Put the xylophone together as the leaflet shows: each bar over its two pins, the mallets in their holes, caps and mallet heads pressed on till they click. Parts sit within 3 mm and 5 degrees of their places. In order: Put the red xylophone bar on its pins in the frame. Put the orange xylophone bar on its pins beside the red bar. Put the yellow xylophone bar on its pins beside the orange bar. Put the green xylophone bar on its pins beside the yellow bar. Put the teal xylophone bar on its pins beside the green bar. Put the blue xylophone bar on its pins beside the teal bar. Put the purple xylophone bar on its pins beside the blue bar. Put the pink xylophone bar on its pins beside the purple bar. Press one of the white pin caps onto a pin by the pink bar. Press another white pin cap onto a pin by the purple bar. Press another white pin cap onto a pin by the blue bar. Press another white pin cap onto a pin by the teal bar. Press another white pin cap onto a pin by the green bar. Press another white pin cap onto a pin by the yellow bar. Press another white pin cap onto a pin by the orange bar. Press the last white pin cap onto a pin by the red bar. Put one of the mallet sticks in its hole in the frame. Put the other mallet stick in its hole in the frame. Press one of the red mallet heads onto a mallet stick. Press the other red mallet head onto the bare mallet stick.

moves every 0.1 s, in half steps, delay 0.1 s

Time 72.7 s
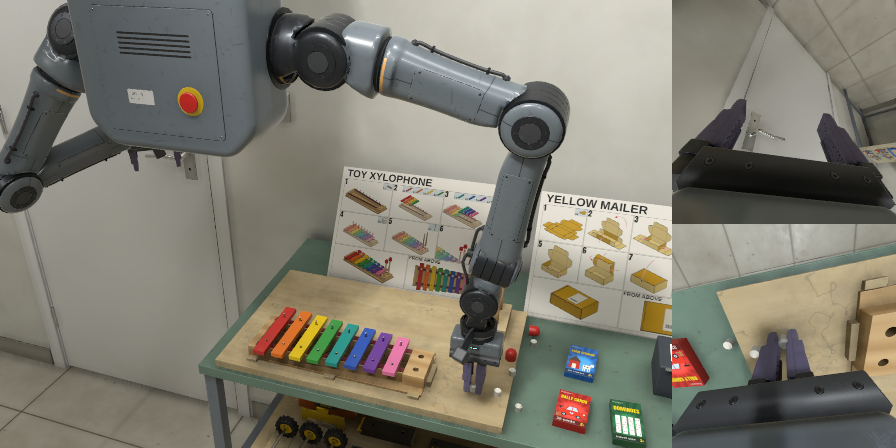C527 R561727512500600500407500536013e573585498 L380662653488588546403500476094e332632561

R433460558
R421476566
R414482571
R417484571
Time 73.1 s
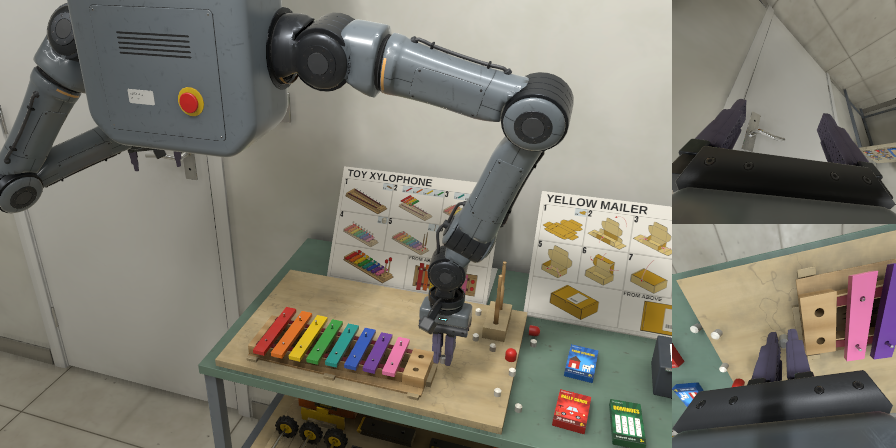C527 R545719525500600500407500536013e574582499 L380662653488588546403500476094e332632561

R428488564
R437492554e496538526
R457500537
R477506520
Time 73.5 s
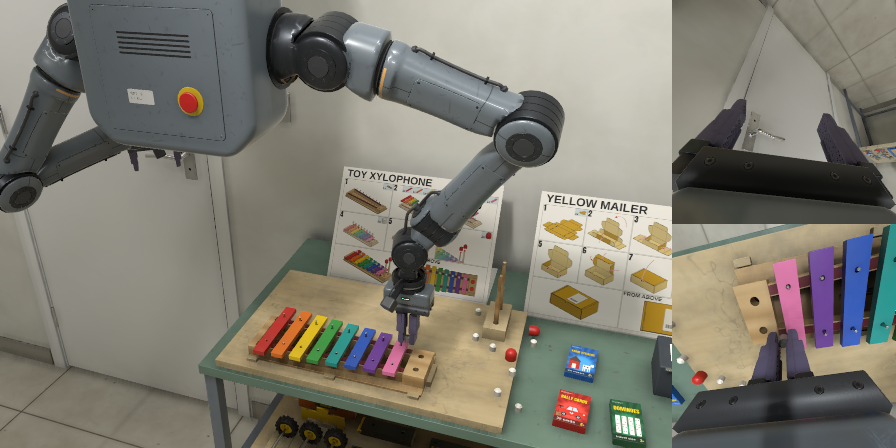C527 R530716538500600500407500536013e573590503 L380661653488588546403500476094e332632561

R492506506
R497502503
R499500502
hold
